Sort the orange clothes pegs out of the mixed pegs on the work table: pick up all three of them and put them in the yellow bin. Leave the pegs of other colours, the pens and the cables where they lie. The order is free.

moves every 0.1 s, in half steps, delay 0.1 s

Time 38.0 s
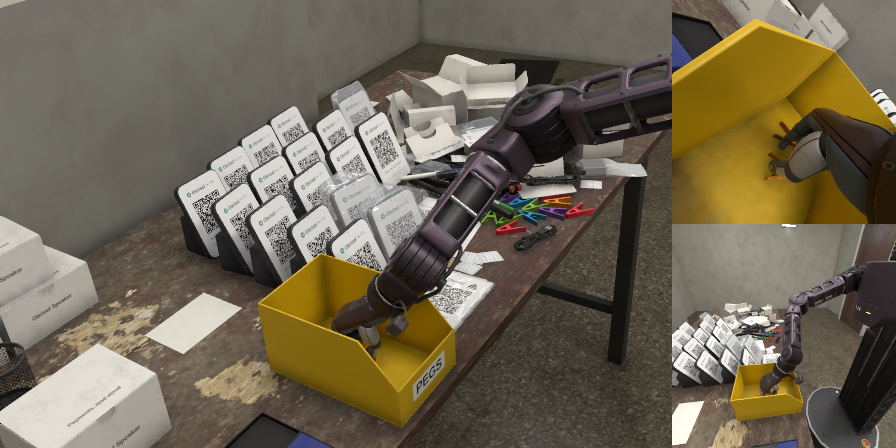C530 R488683474500600500407500536007t512525604i513554606m506537560r491534554l482533549e558608502

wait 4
R502500500
hold
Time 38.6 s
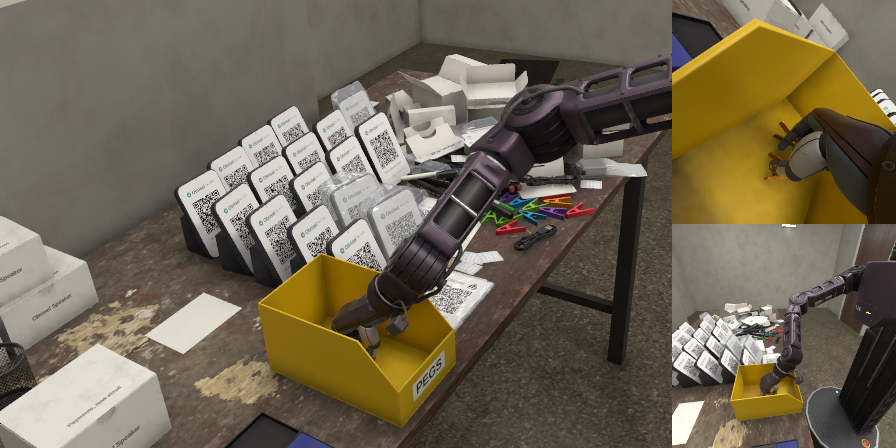C530 R488683474500600500407500536007t512526604i513553606m506537562r492534555l482533550e558608502

R502500498
R502500498
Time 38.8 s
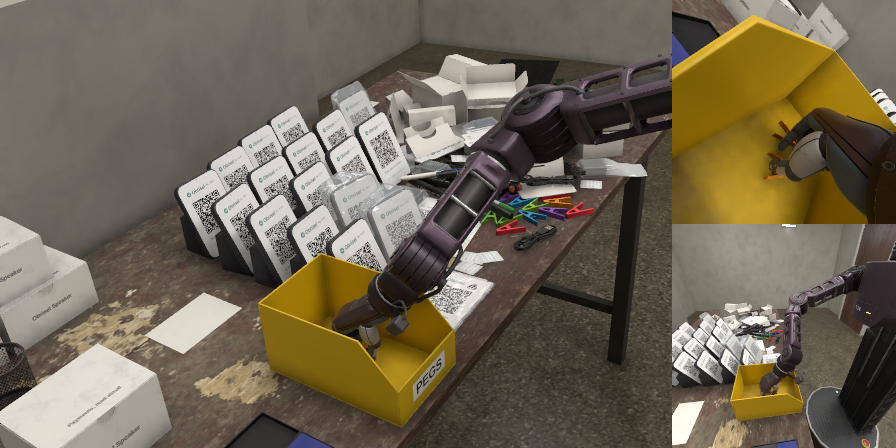C530 R488683474500600500407500536007t512526604i513553606m506537562r492534555l482533550e558608502

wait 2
R500476498t500494500i500506500
R500450498
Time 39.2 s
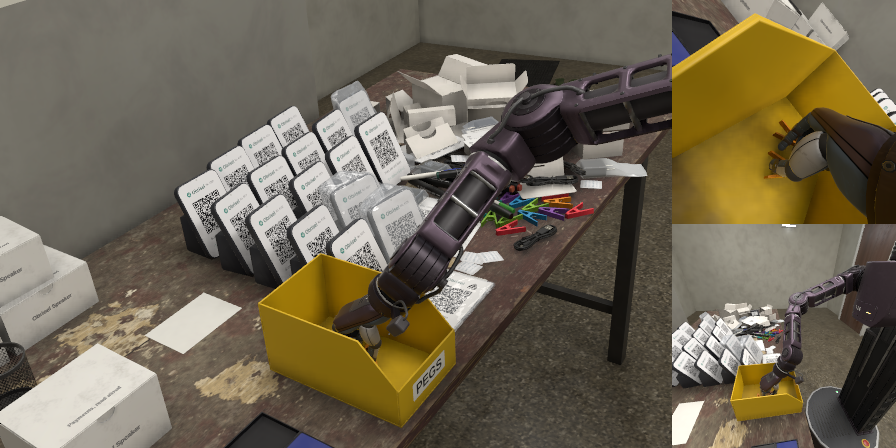C530 R488682474500600500407500536008t512525604i513554606m506537562r492534555l482533550e558607502

R500420498
R502400498
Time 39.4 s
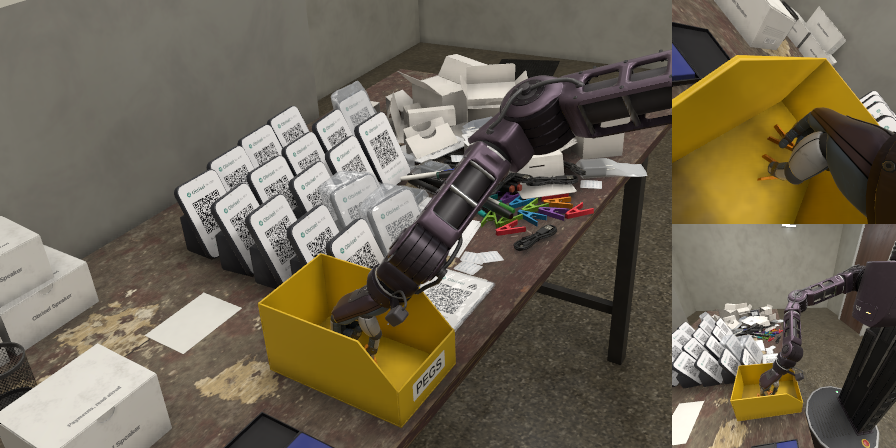C530 R488678474500600500407500536014t512521604i513558606m506537562r492534555l482533550e558605503

R502384498
R506384502
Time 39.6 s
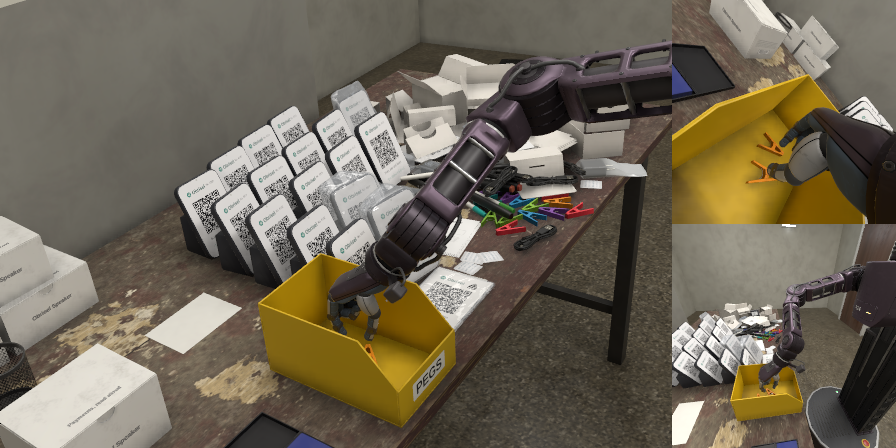C530 R488664474500600500407500537015t512520604i513559606m506537562r492534555l482533550e558596508

R521392519500500500500
R539406541500504500500
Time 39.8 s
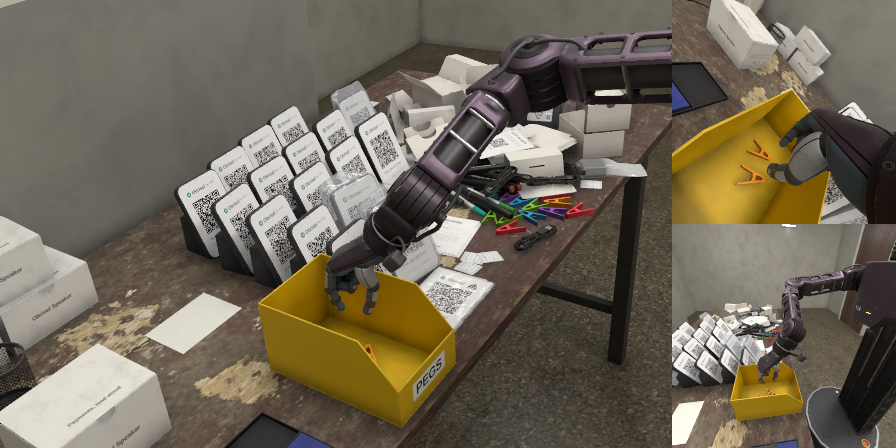C530 R489656475500600500407500536015t512520604i513559606m506537562r492534555l482533550e558592509

R560438562500512500500
R573468575500520500500e560464566
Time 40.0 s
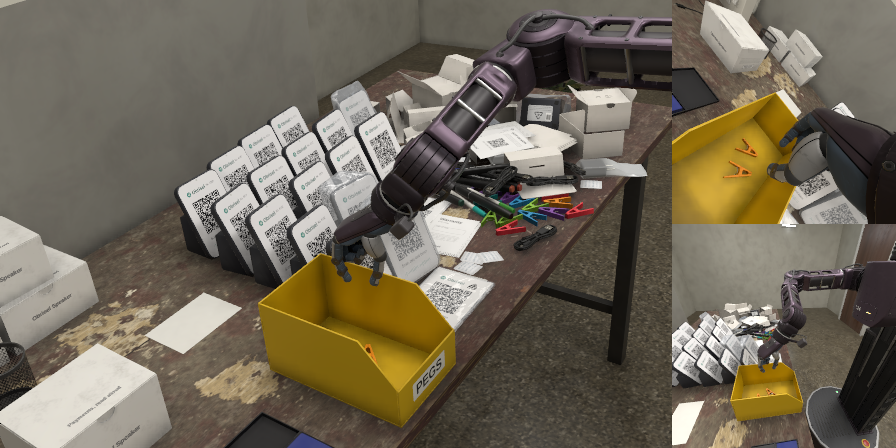C530 R495646481500600500408499539015t512520604i513559606m506537562r492534555l482533550e564583518

R580492584500528498500
R584498588500532498500e559452548
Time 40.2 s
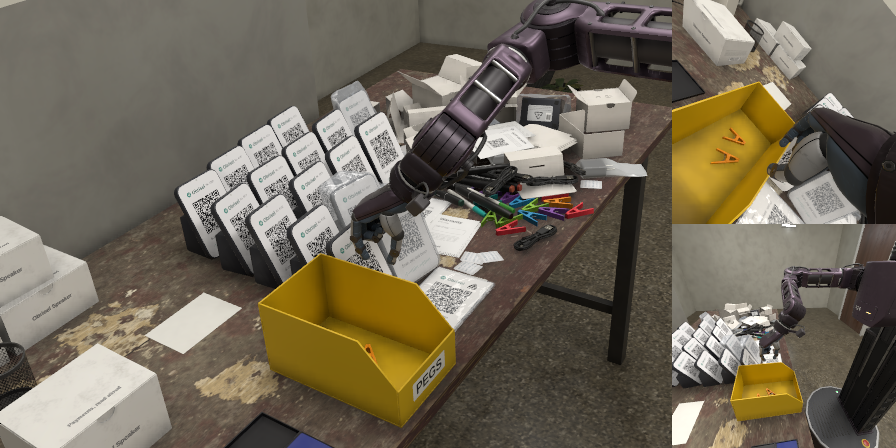C530 R502645489500600500412499547015t512520604i513559606m506537562r492534555l482533550e570581524

R584502588500534498500e561456544
R582500586500536500500e567458543
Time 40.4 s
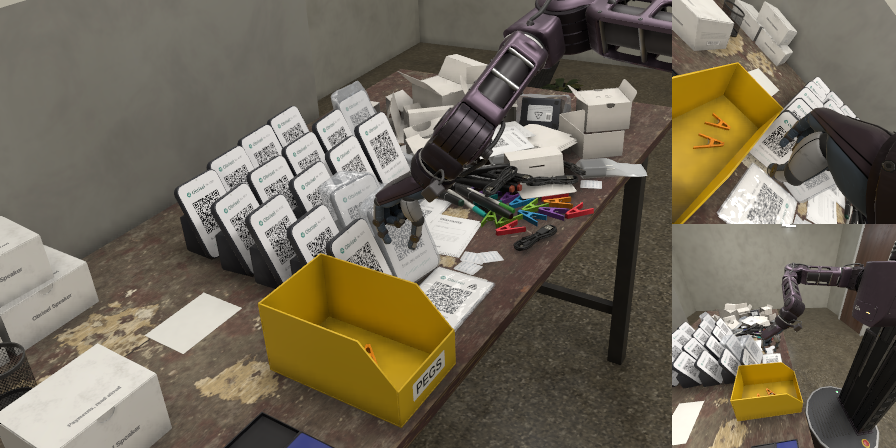C530 R508645496500600500416500554015t512520604i513559606m506537562r492534555l482533550e573579526

R584500586500536500500e570470539
R584500588500536498500e574478537
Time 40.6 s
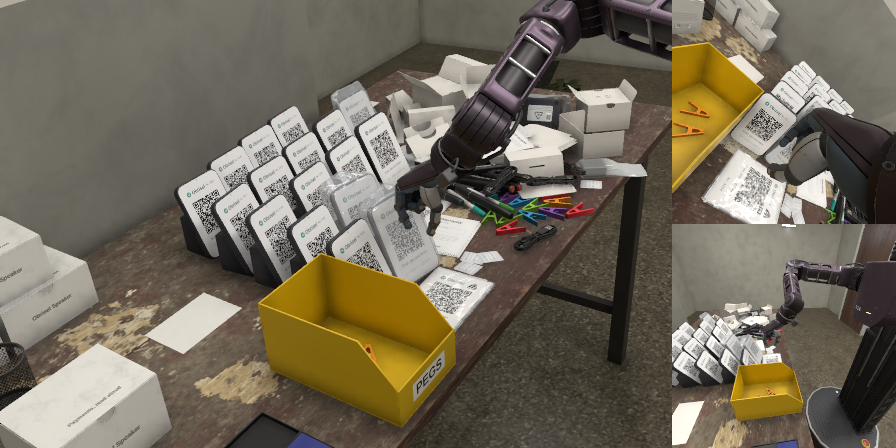C530 R519645507499600500425500566015t512520604i513559606m506537562r492534555l482533550e583573532

R582498586500534498500e582490538
R580502584500534498500e582500534
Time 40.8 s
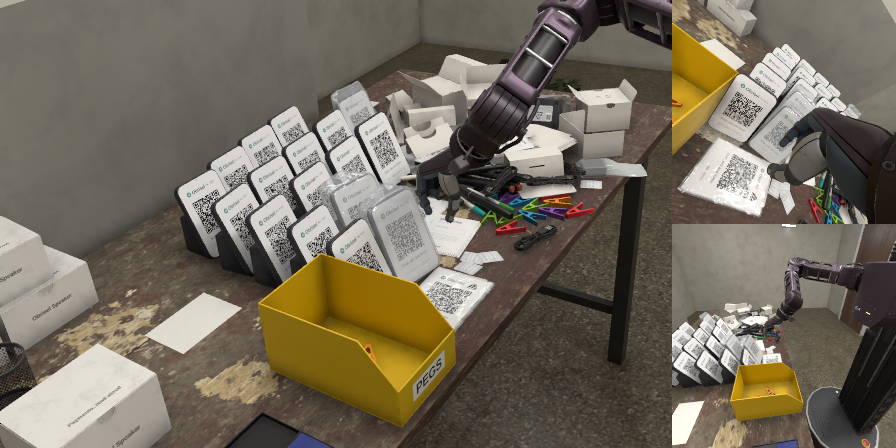C530 R527645515500600500433500575015t512520604i513559606m506537562r492534555l482533550e591572536

R582502586502536500500e588502530
R582502586502536500500e587502524
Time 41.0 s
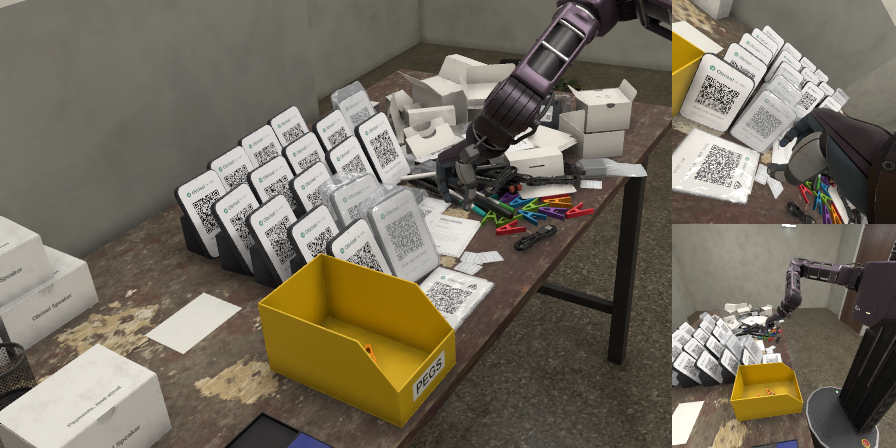C530 R535645524500600500443500582015t512520604i513559606m506537562r492534555l482533550e599572539

R584506586500536498500
R582510586500534498500
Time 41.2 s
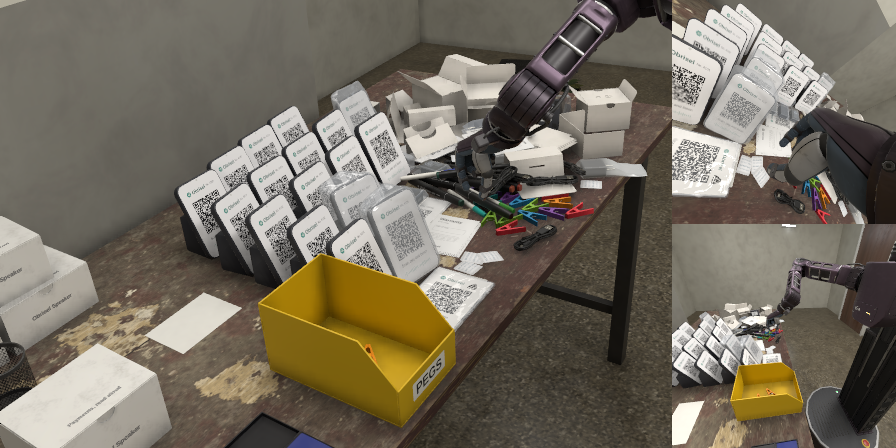C530 R543646533500600500453500588015t512520604i513559606m506537562r492534555l482533550e608572541

R580516586500534500500
R580518586502534500500
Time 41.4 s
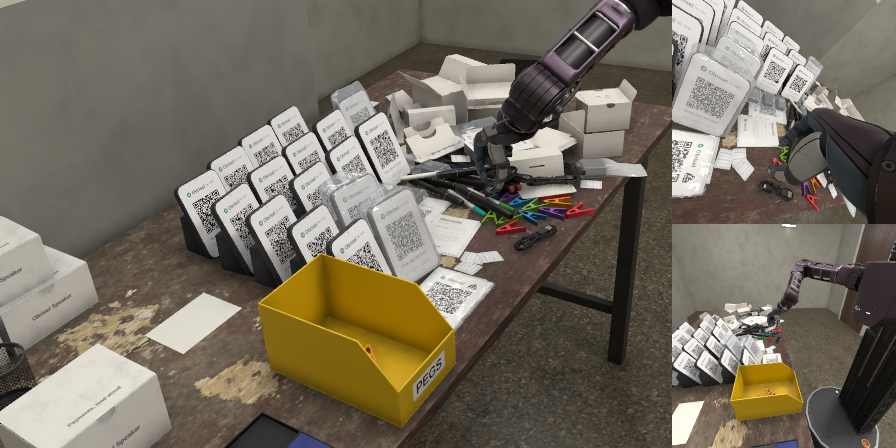C530 R551647541500600500463500593015t512520604i513559606m506537562r492534555l482533550e617574542

R580524584502536498500
R581526582502534498500
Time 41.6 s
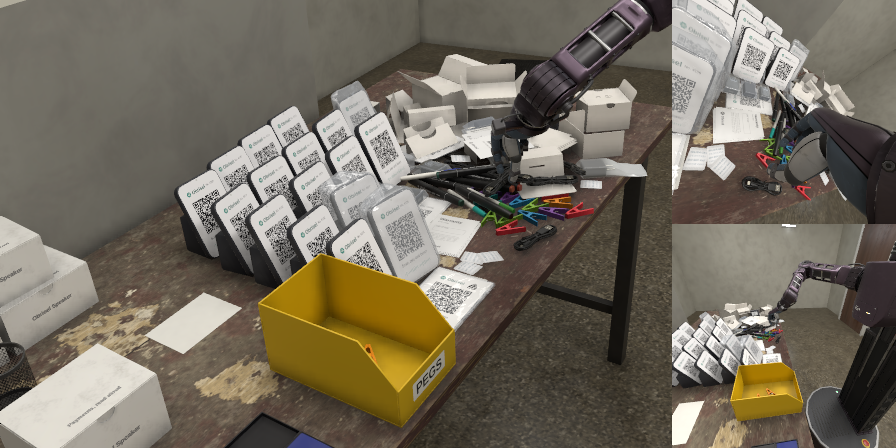C530 R559649550500600500475500597015t512520604i513559606m506537562r492534555l482533550e624576543

R579532582500534500500
R579534582500534500500
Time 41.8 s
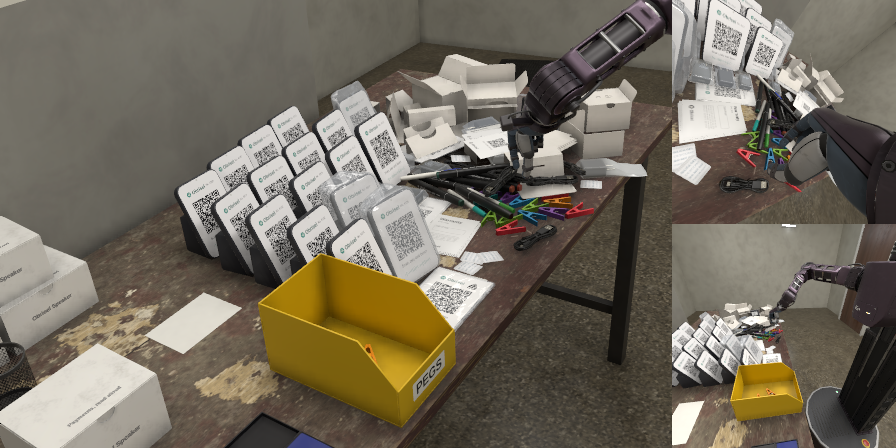C530 R567652558500600500486500599015t512520604i513559606m506537562r492534555l482533550e631578542

R577538581500536500500
R575542579502534500500
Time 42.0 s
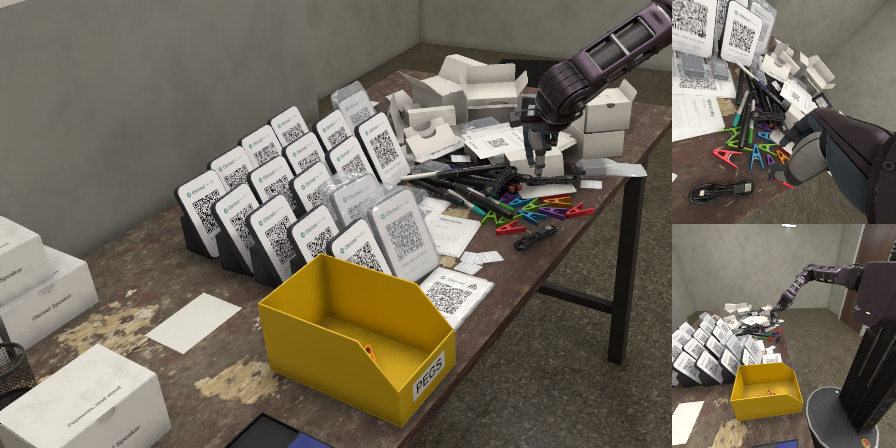C530 R572655564500600499495501600015t512520604i513559606m506537562r492534555l482533550e633579542

R569542573502528500500
R562540564502522498500
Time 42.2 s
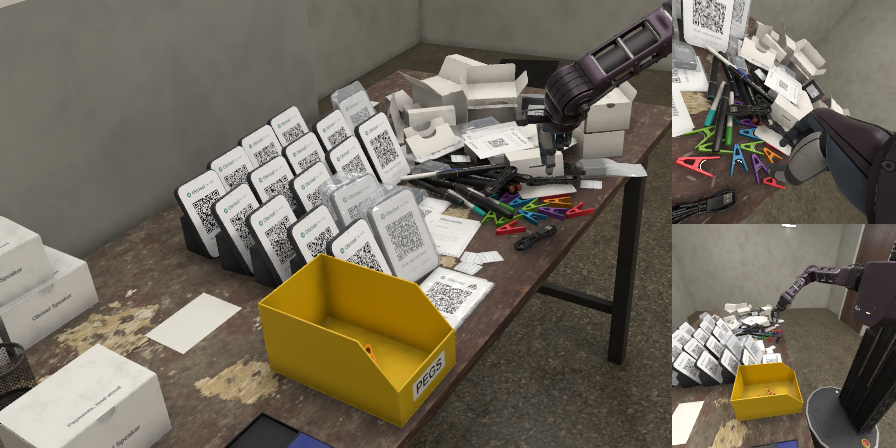C530 R581661574500600500508500600015t512520604i513559606m506537562r492534555l482533550e638582541

R551532552500514498500e520522493
R537524539e520524493
